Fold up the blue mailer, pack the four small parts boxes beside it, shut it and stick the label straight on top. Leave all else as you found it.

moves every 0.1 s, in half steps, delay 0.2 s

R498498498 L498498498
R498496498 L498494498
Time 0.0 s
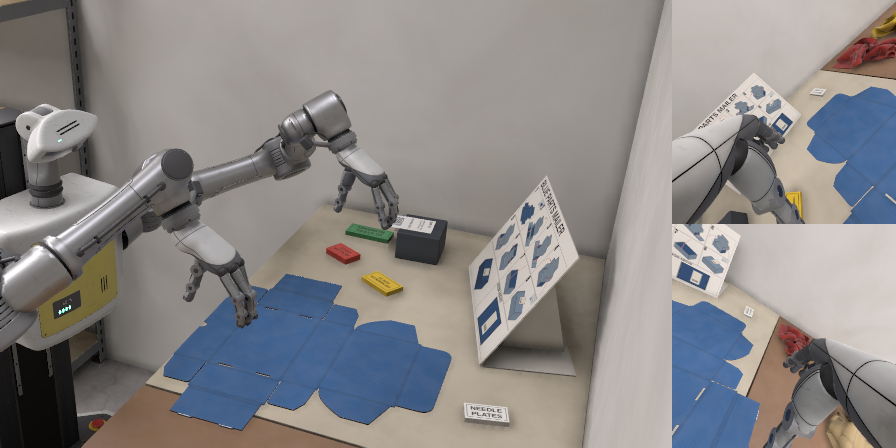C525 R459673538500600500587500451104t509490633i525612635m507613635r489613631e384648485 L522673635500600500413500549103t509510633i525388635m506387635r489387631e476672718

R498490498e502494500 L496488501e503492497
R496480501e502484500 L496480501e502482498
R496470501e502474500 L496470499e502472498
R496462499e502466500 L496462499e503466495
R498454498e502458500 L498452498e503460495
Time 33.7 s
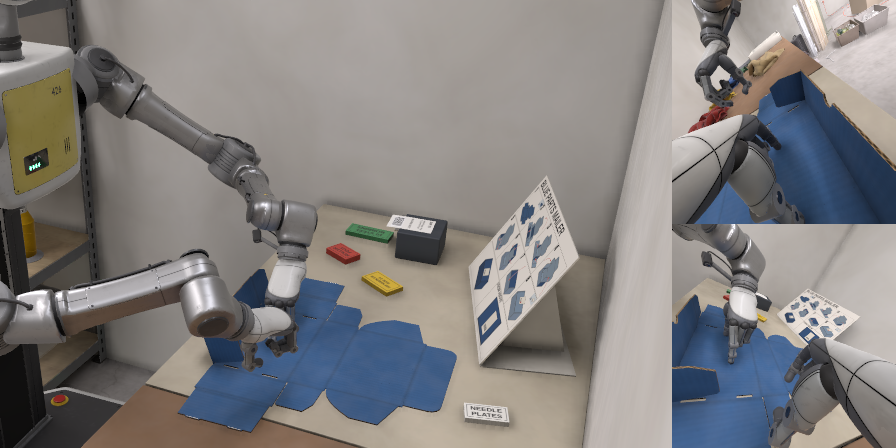C525 R487710544510595528573474563024t515523622i517579624m507547580r489544571e376668517 L480724598502600499515500599063t510504633i514395635m507453578r489456570e446672700

R530562481506490496500
R512564494
R500546500498500500500
hold
hold
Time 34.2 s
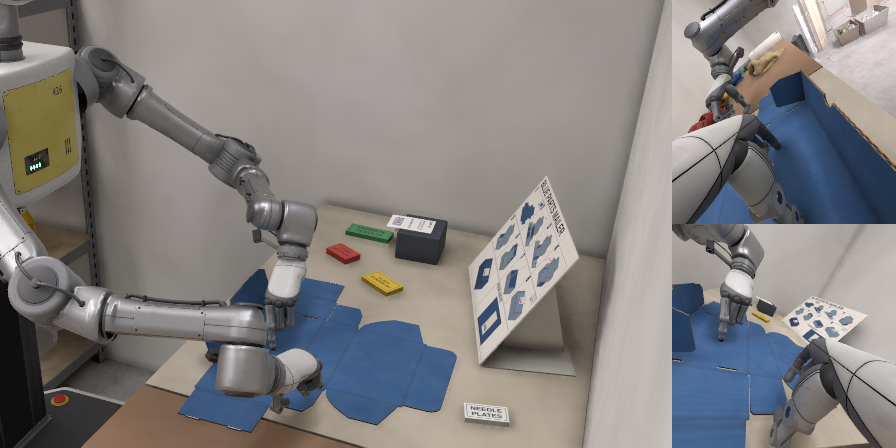C525 R492723541510594534568469567024t515523622i517579624m507547580r489544571e391666529 L480724598502600499515500599063t510504633i514395635m507453578r489456570e446672700

hold
R500500500
R500502500
R502510500
R502518502
R504514508
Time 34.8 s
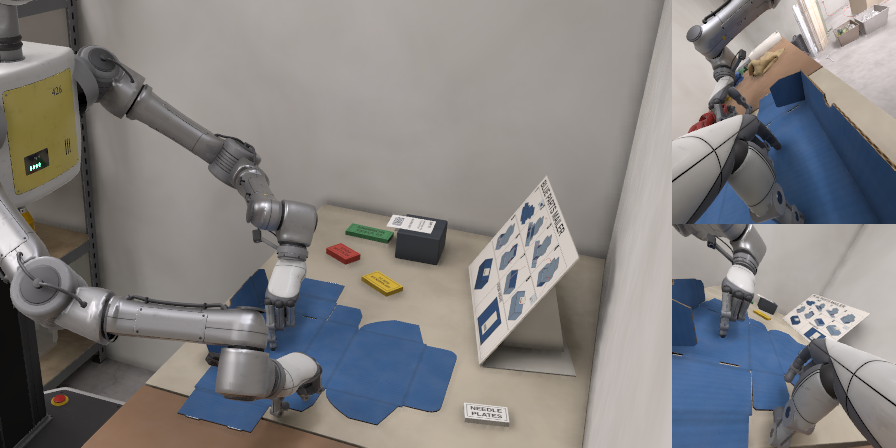C525 R492723541510594533568469567024t515523622i517579624m507547580r489544571e392666529 L480724598502600499515500599063t510504633i514395635m507453578r489456570e446672700

R504504512
R502502512
R502502512
R502496510t500500501
R502490510t500500501
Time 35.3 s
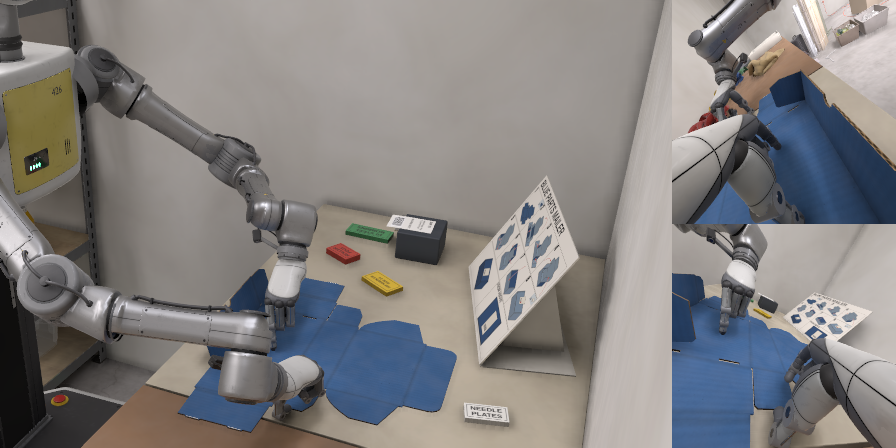C525 R493725542510594533568470567024t515522622i517579624m507547580r489544571e393666531 L480724598502600499515500599063t510504633i513395635m507453578r489456570e446672700

R500486510502500498500
R500482510504500496500
R500478510510502492500t501504500
R502474512516504488500t501506499
R502470516518504486500
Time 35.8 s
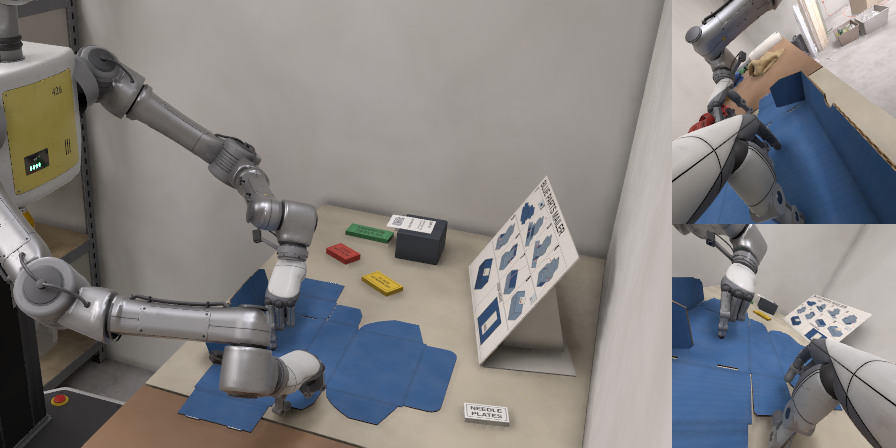C525 R494722544513593535567466566029t514518623i517579624m507547580r489544571e391667529 L480724598502600499515500599063t510504633i514395635m507453578r489456570e446672700

R504470520516504486500t502510499
R506472524t502512499
R509474530t502513499
R509480534t503514499
R511490538502500498500t502514499
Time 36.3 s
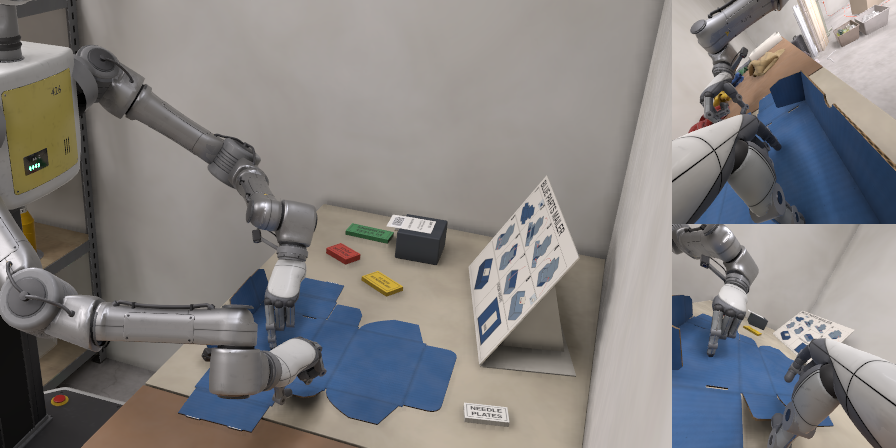C525 R495714546521588542565455561030t514517622i517579624m507547580r489544571e386670527 L480724598501600499515501599064t510505633i513396635m507453578r489456570e446672700

R515502548496494494500
R519504556488488490500t500500501e516498518
R517496556484488490500t499494501
R517496556484492494500t499493501
R519504556484494496500t499495500
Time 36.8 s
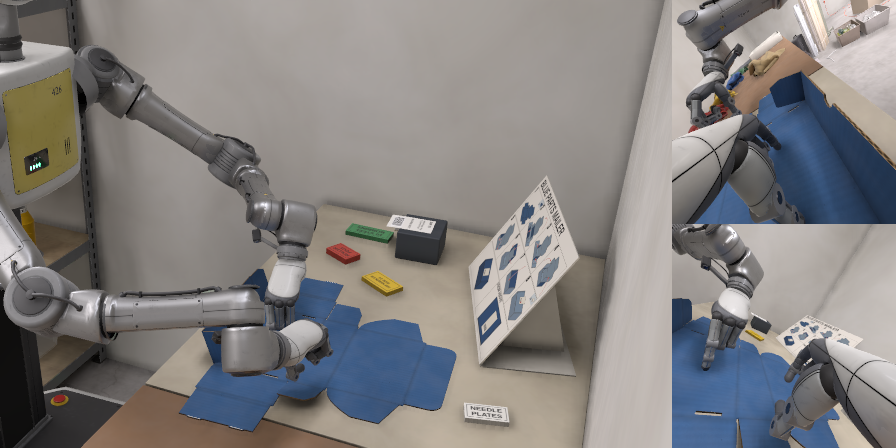C525 R498712558523590537559457568019t516528622i517579624m507547580r489544571e389670530 L480724598501600499515500599063t510504633i513395635m507453578r489456570e446672700

R519512554484496496500
R517526548484500498500
R517534544484502498500
R515544534488502500500
R511546528490500500500
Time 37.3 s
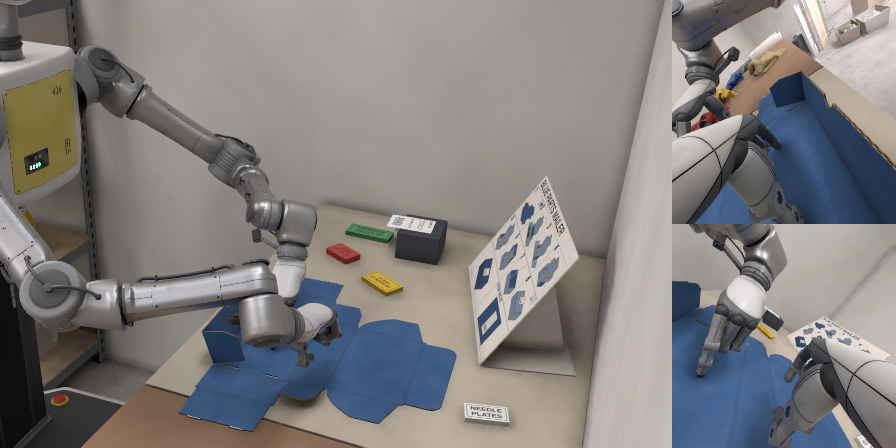C525 R503716570524594526556465575024t515523622i517579624m507547580r489544571e393672536 L480724598501600499515501599064t510504633i513395635m507453578r489456570e446672700

R506530516
R502510506
hold
hold
hold
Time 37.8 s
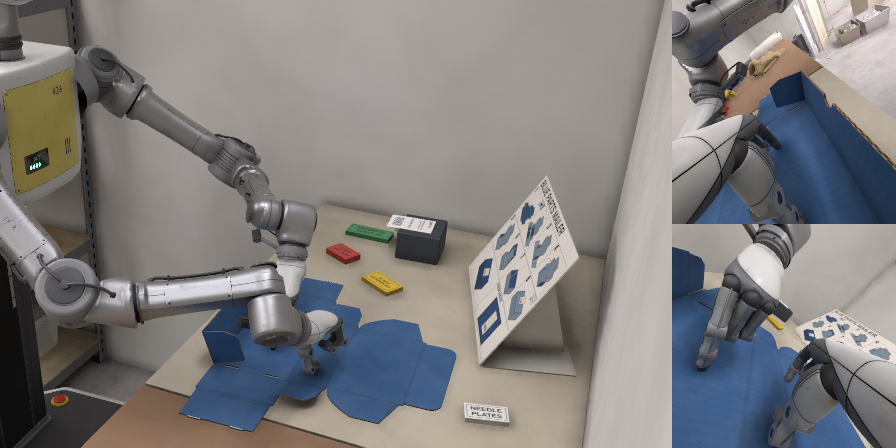C525 R505723574524595520556469577024t515523622i517579624m507547580r489544571e394673540 L480724598501600499515501599064t510504633i513395635m507453578r489456570e446672700

hold
R500500498
hold
R500500498
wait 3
R500456500
R500416496
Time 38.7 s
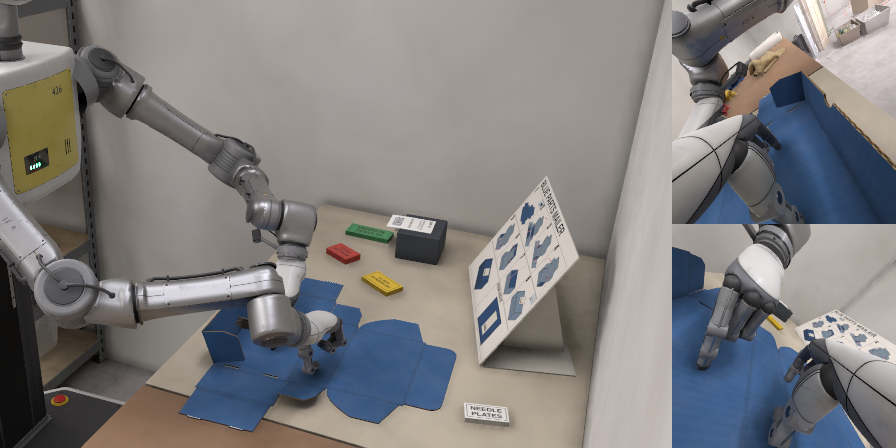C525 R505723574524595520556469577024t515523622i517579624m507547580r489544571e394673540 L480724598501600499515501599064t510504633i513395635m507453578r489456570e446672700

R494414478502502502500
R485444458506504506500
R477480430510504512500e485478466
R470506409512506514500e485480466
R466518397512506516500
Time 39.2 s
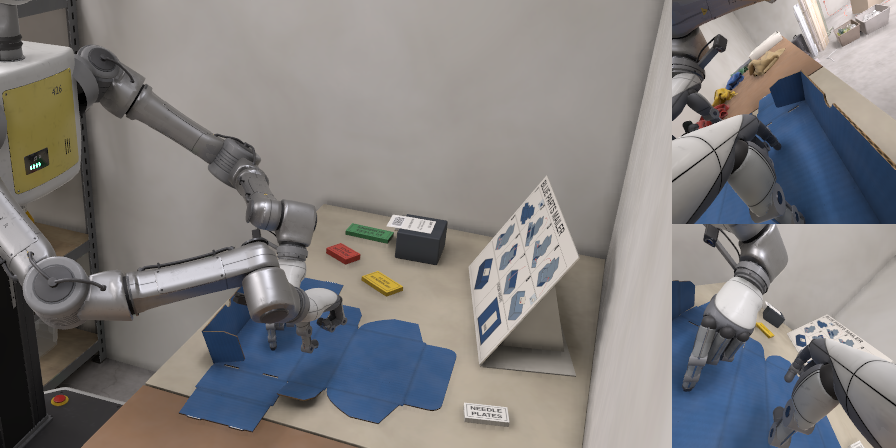C525 R503707568522595522559469575024t515523622i517579624m507547580r489544571e392668531 L480724598501600499515501599064t510504633i513395635m507453578r489456570e446672700

R464522399512506516500
R470528417512506514500
R477538434508504512500
R487550464504502508500
R496556488
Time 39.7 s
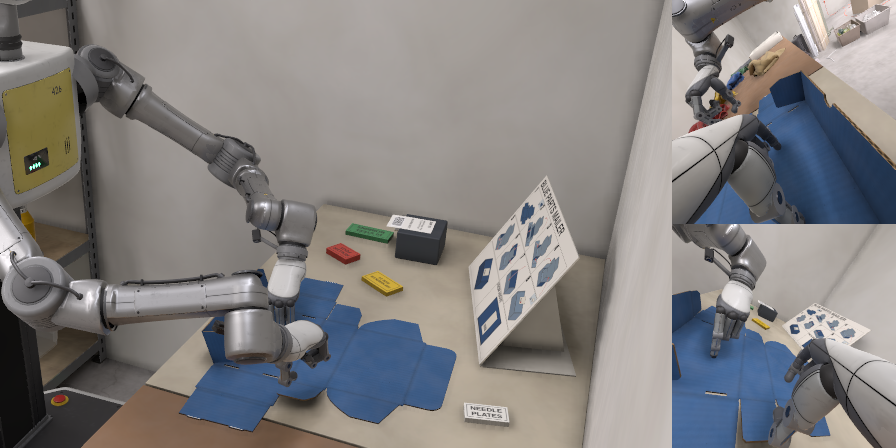C525 R493714543511594532567469568024t515523622i517579624m507547580r489544571e389665526 L480724598501600499515501599064t510504633i513395635m507453578r489456570e446672700

R500552500
R502540504
R502522508
R504508512
R502502512
